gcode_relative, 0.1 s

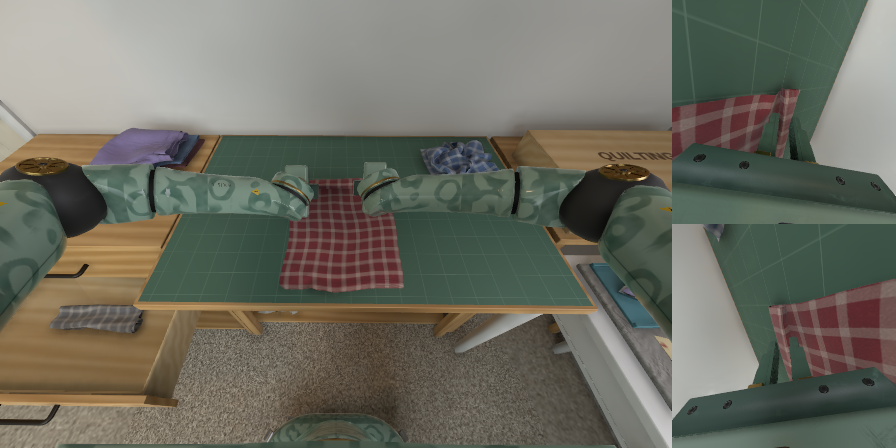R 665 -84 833, 79 0 -62, -62 1 -79, 16. L 656 85 831, 78 -1 -62, 62 -1 78, 16. Base. Head 0 52. Camera 177 0 1282, 62 0 -78, 0 -100 0

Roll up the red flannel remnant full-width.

T1 G91 G1 X-0.1 Y0.1 Z3.6 A0.0 B2.3 C0.0 S19.1
T2 G91 G1 X0.0 Y0.1 Z3.7 A0.0 B2.2 C0.0 S19.1
